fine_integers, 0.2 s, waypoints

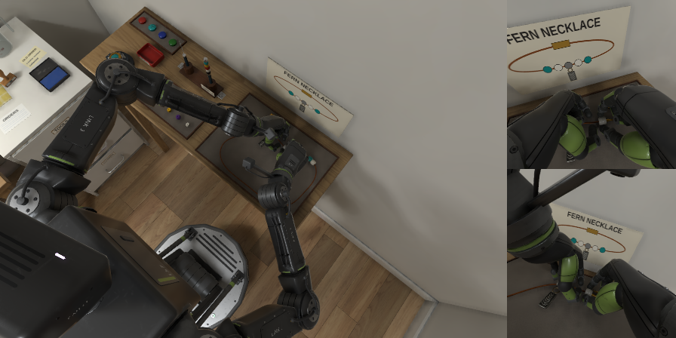R 566 -35 936, 38 38 -85, 92 -8 37, 3, tips 17 34 125, 16 60 125, 6 44 67, -10 42 59, -22 41 54. L 573 -13 921, -5 -47 -88, -100 -5 8, 6, tips 18 -32 106, 18 -62 108, 7 -44 74, -10 -41 65, -21 -38 59. Base. Camera 244 -186 1795, 23 20 -95, 65 -76 -1
56603,-3511,93556,-21399,-21287,-8678,298,1683,3427,12457,1604,6047,12533,649,4404,6694,-965,4222,5926,-2170,4081,5372,57343,-1325,92105,19911,-18540,4137,561,1758,-3225,10640,1803,-6194,10804,663,-4377,7424,-1020,-4144,6450,-2129,-3836,5880,0,0,0

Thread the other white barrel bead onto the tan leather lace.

56681,-3157,93129,-20233,-21525,-7837,0,1748,3930,12334,1587,5588,12384,645,4409,6713,-970,4257,5856,-2129,4111,5356,57128,607,93407,19920,-18536,4140,581,1754,-3222,10671,1835,-6248,10814,661,-4388,7385,-1015,-4048,6524,-2120,-3938,5961,-4,4,-1
